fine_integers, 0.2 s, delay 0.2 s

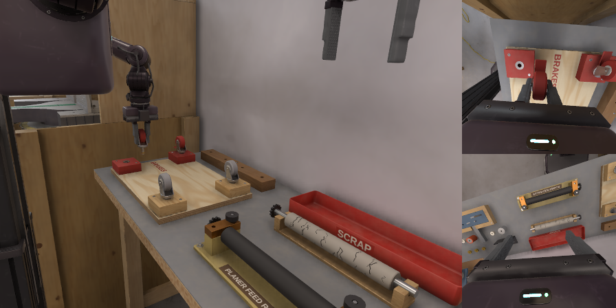R 435 -372 1295, 0 0 -100, 0 100 0, 110. L 256 402 986, 0 0 -100, 99 15 0, 28. Base. Camera 78 -716 1285, 41 86 -30, 91 -42 3
43463,-37244,129482,18,-31402,-27,11000,25554,40187,98581,-20447,-23829,55,2755,0,0,0

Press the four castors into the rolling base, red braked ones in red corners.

43571,-37290,129432,20,-31393,-39,11000,23486,41821,98366,-20152,-24054,-31,47,3,1,1
